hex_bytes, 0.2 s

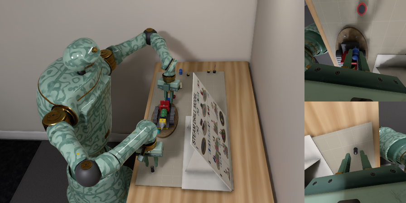R -110 1087 873, 0 100 -1, -99 0 13, 29. L -17 1075 1284, -8 98 -17, 93 1 -38, 18. Base. Camera 1152, -6 64 76, 100 10 0

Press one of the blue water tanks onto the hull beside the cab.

800800800800800800BA280E7F587B800800800FFF800800800
